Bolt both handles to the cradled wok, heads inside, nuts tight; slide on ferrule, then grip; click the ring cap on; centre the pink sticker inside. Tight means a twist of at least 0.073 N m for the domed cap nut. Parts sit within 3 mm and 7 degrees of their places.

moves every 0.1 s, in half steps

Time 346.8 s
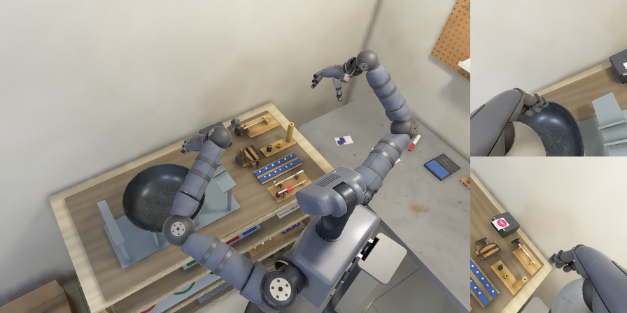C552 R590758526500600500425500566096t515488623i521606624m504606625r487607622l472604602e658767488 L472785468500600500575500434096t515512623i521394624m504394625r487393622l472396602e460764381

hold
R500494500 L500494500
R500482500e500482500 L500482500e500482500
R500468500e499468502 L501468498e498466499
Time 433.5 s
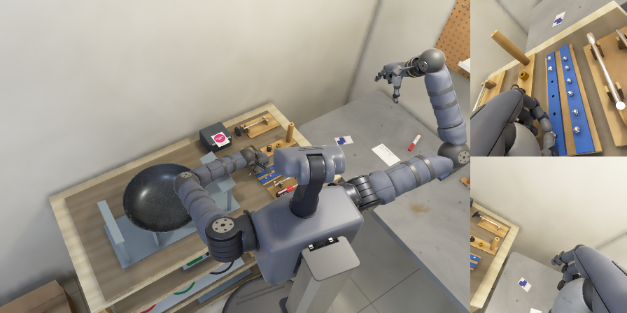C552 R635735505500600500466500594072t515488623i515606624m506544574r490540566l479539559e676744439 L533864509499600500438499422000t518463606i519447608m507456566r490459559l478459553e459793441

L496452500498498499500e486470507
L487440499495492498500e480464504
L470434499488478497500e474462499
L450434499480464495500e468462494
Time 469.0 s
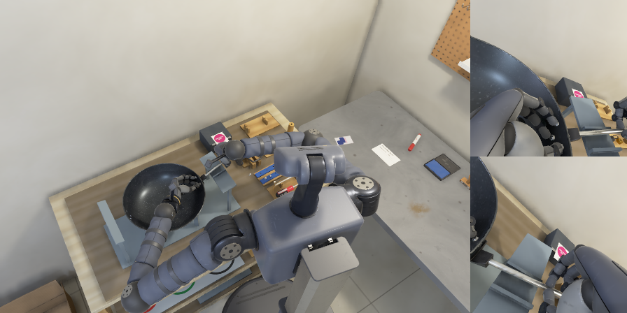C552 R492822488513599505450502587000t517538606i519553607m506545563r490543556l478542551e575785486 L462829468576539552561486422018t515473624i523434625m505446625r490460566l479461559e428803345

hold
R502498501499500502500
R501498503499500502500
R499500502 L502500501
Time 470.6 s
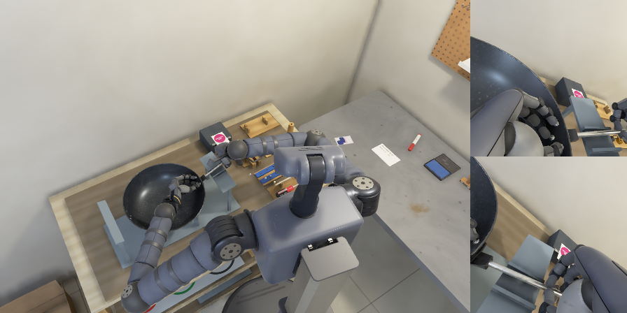C552 R491823488507600502450502587000t517538606i519553608m506545563r490543556l478542551e578786487 L462829468576539552561486422018t515473624i524433625m504445626r490460566l479461559e428803345

Ri505481485
R500500500499500502500
R498500499499500502500 Lm501500500
hold
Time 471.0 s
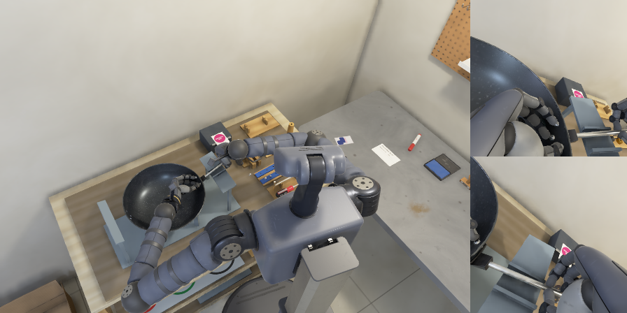C552 R491823487506600501450502587000t517538606i519553608m506545563r490543556l478542551e578787487 L462829468576539552561486422018t515473624i524433625m504446625r490460566l479461559e428803345

R501498498499500502500
R501498498
Lm499500500
R500500500
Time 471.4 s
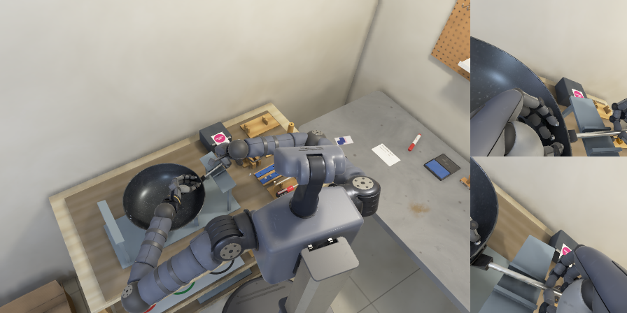C552 R491823487505600501450502587000t517538606i519553608m506545563r490543556l478542551e578787487 L462829468576539552561486422018t515473624i524433625m504446625r490460566l479461559e428803345

hold
Rt505523483i506477481
R502500501t505527477i507474475
R504502502t505528476i507473474
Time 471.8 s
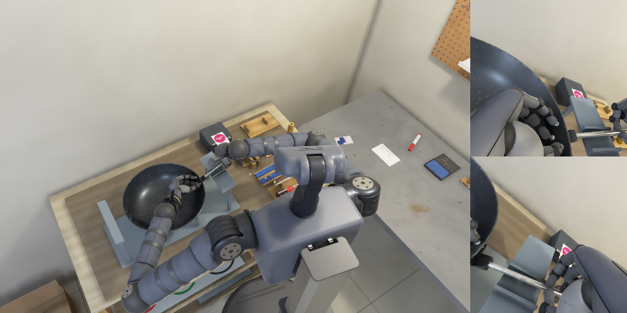C552 R491823487505600501450502587000t517538606i519553608m506545563r490543556l478542551e579787487 L462829468576539552561486422018t515473624i524433625m504446625r490460566l479461559e428803345

R505500502
R505498502497502501500t506528477
R505496502
R505496504496502500500 Lm501500500
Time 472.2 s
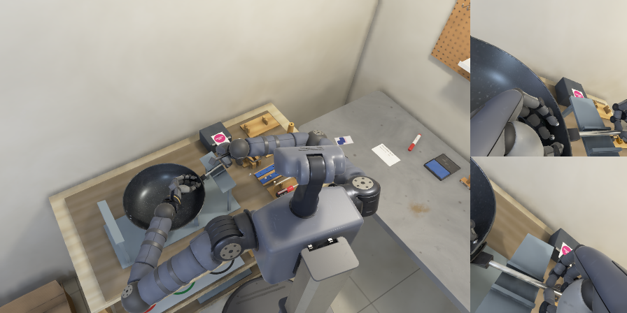C552 R492823488505600500451503587000t517539606i519554608m506545563r490543556l478542551e580787487 L462829468576539552561486422018t515473624i524433625m504446625r490460566l479461559e428803345

R503496503497502501500
hold
hold
Lm499501500
